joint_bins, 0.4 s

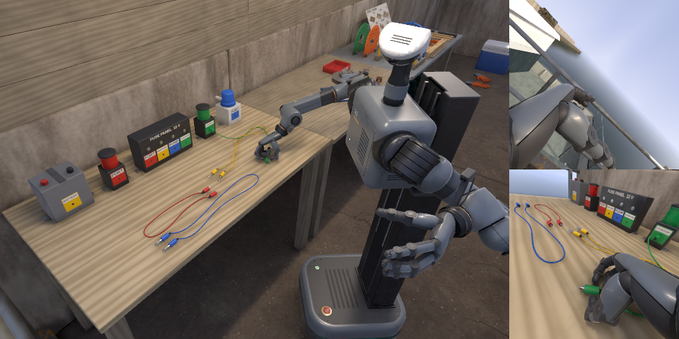R joints -32 69 7 120 -112 36 -149, 408 -282 5, 3 41 -91, 99 -15 -3, 13, tips 17 26 107, 26 66 109, 6 44 75, -13 41 67. L joints -57 14 86 138 -77 41 -117, 244 509 408, 97 -21 -10, -21 -98 -1, 96, tips 17 13 122, 29 -106 123, 6 -107 125, -18 -107 121. Torso joints 627. Base. Camera 512 928 898, -3 -79 -61, -100 4 0

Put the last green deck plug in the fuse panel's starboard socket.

130 127 125 127 126 127 128 35 128 128 128 128 128 128 128 128 128 128 128 128 128 128 128 128 128 128 128 255 128 128 128 128 128 128 128 128 128 128 128 128 128 128 128 128
